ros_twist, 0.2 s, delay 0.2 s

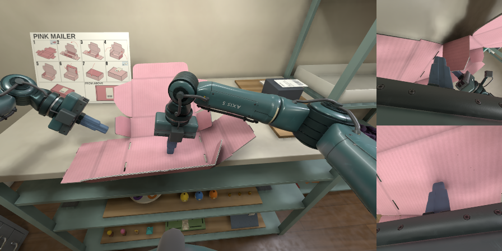R 452 19 875, 3 22 -98, 4 -98 -21, 0. L 515 225 919, 2 -74 -67, 38 -61 69, 0. Base. Camera 113 -7 1237, 78 -7 -62, -8 -100 0

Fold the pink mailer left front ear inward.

right_twist: {linear: {x: 0.000, y: 0.000, z: 0.000}, angular: {x: 0.00, y: 0.00, z: 0.00}}
right_gripper: {position: 0.000}
left_twist: {linear: {x: -0.225, y: 0.052, z: -0.005}, angular: {x: 0.00, y: 0.00, z: 0.00}}
left_gripper: {position: 0.000}
cmd_vel: {linear: {x: 0.000, y: 0.000}, angular: {z: 0.00}}
